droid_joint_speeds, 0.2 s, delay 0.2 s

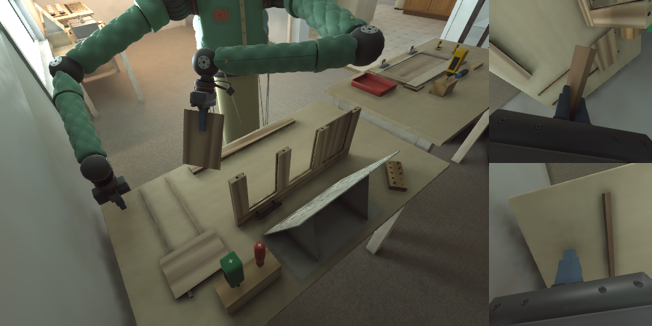R joints 54 60 -76 88 73 -73 -1, 757 -506 43, 0 0 -100, -49 87 0, 0. L joints 80 20 -91 116 55 -81 -11, 657 -151 296, 38 -21 -90, 86 -26 43, 5. Torso joints 830. Base. Camera 1365 -35 782, -72 2 -69, 9 99 -7

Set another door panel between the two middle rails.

[0.00, 0.00, 0.00, 0.00, 0.00, 0.00, 0.00, 1.00, 0.11, 0.30, 0.10, 0.22, 0.15, -0.33, 0.49, 1.00, 0.001, 0.000, 0.000, 0.00]
